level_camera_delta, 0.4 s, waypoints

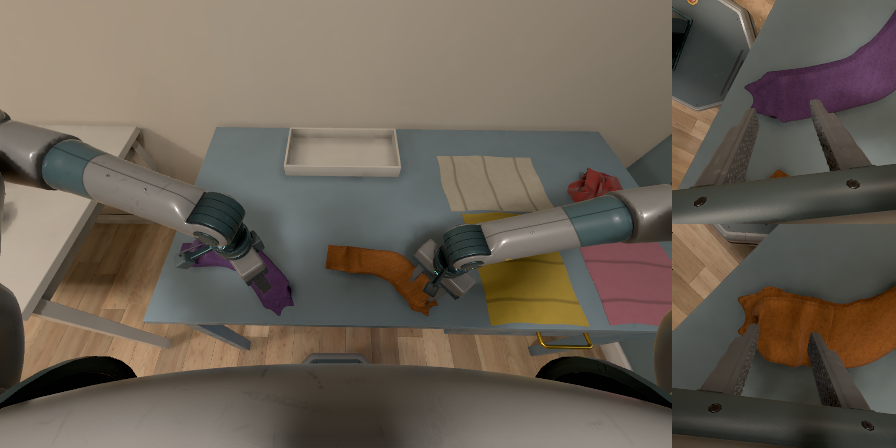R 235 710 241, -3 100 4, -63 -5 77, 56. L -190 626 238, 1 100 0, -63 0 78, 60. Base. Head 0 58. Camera 1584, 0 85 53, 100 0 0

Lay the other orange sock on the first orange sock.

R517516476502500502497 L500500500 B500500500 E501500
